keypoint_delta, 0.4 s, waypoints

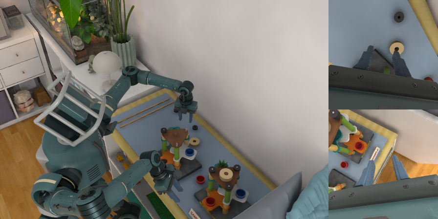R 14 1200 809, 48 87 -14, -28 0 -96, 40. L 69 1335 1367, -1 100 -1, 94 1 -35, 45. Base. Camera 1480, -2 68 73, 100 3 0

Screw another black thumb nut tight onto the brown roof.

R500500500 L554588556505499507502500497 B500500500
